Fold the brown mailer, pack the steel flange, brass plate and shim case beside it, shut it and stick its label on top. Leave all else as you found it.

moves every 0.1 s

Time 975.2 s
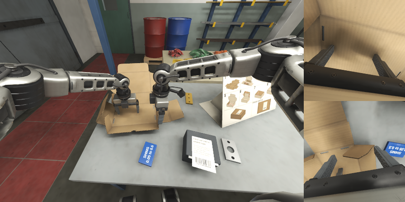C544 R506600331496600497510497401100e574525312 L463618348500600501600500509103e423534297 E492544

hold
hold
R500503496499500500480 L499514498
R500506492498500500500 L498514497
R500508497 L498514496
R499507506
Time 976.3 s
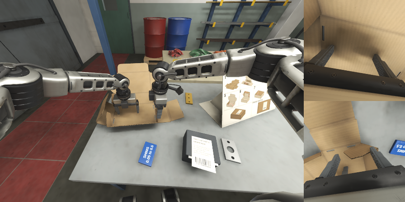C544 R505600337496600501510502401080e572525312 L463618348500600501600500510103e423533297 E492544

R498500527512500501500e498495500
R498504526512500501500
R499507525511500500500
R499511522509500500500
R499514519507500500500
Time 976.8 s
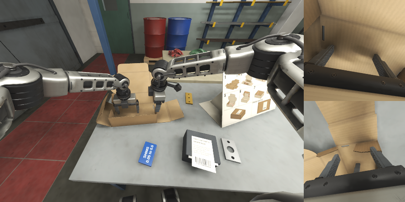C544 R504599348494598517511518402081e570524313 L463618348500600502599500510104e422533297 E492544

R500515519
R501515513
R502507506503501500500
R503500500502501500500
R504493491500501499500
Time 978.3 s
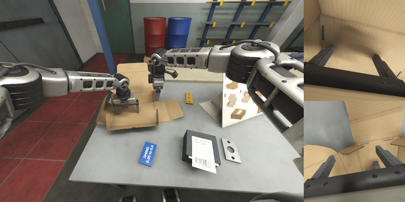C544 R504598368495599514510514402108e560529314 L463618348500600501599500511104e422533296 E492544

hold
R500502501
hold
R500502501499500500500
R499505502497500499500
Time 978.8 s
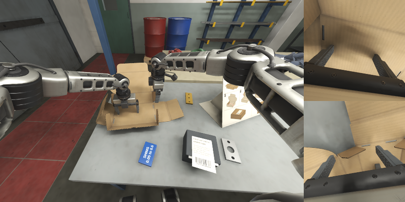C544 R504600369494599514510515402108e559530315 L463618348500600501599500511104e422533296 E492544

R498509502494499499500
R499509500494499499500
R500505497494499500500
R501500490493500500500
R502496485491500499500
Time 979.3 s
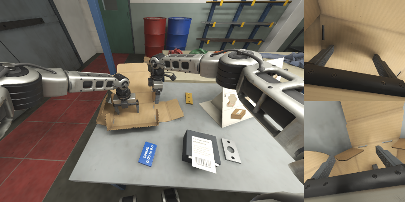C544 R504602366495600503512504401108e556532315 L463618348500600501599500511104e422533296 E492544

R502493483490500498500
R502493481488500498500
R502495478486500498500
R502496476485500498500
R502500475486499498500
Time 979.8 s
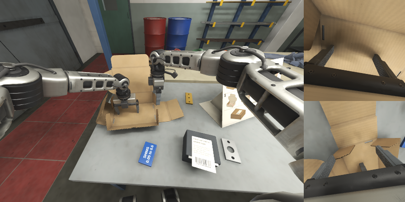C544 R505597356498599483511483402108e555531315 L463618348500600501599500511104e422533296 E492544

R501503476488499499500
R501506476490500499500e505501500
R501509478493500499500
R502513484501500500500
R502517488507499500500
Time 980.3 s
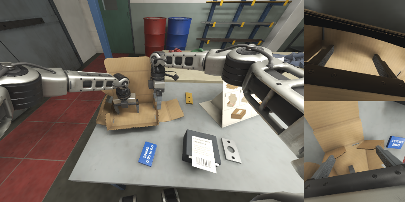C544 R505597347498597476511476403109e560530315 L463618348500600501599500511104e422533296 E492544

R501517495506499500500
R500514503502499500481
R500516512504500500500
R499518514508500500460
R500520513513500500500
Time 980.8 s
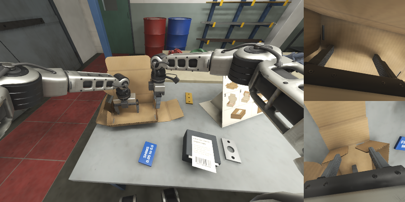C544 R505599349497599488512488401066e563529314 L463618348500600501599500511104e422533297 E492544

R499519510516500501482
R501519506511500501500
hold
hold
hold
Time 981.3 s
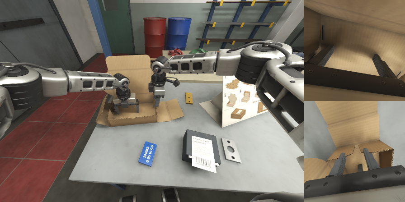C544 R504600352494600504511505401047e566528314 L463618348500600501599500511104e422533297 E492544

R502515500 L499502500498500501500
R502516500 L498489502498499500462
R502516500499500498500 L495469503
L490453502501499500470e484467493
R502516499 L486449500506499495500e470462486
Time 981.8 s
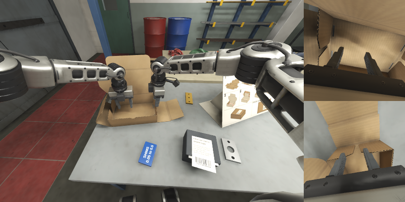C544 R504601352495600505512505401047e566528314 L460603348501600502599498512056e419526295 E492544

L482451498510498490490e455468476
L473458496512497488500
L463466497512497488490
L455479497512497487500
L451490498512497487500
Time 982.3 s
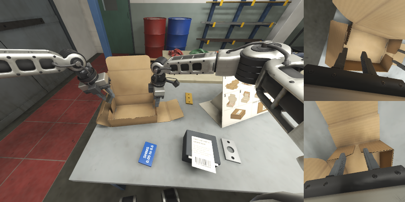C544 R504601352495600505511505401047e566528314 L442585345523594525595473514036e392517277 E492544

L450504500512497487500
L452516503512497488500
L461529507512497488500e478527469
L471537509512497487500e487528480
L487534507508498488500
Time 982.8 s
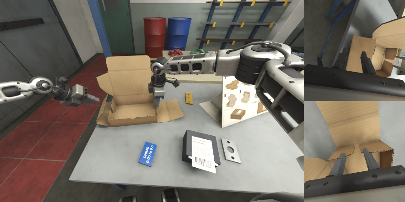C544 R504601352495600505511505401047e566528314 L422597347541579546586450510036e377529259 E492544

L499525504504499489500
L507518504502499489500
L508518503501499488500
L513515503501500489500
L518510503501500492500e503519500
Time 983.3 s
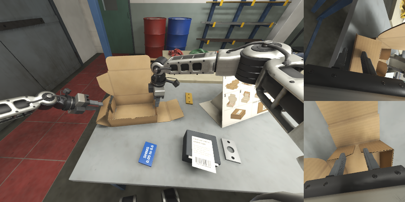C544 R504601352495600505511505401047e566528314 L426605348555567550574433508036e377540257 E492544

L524500504500500499500e504505506
L528493504498501507503
L531494504497501514500
L528496503496501519500
L525499503496500520500
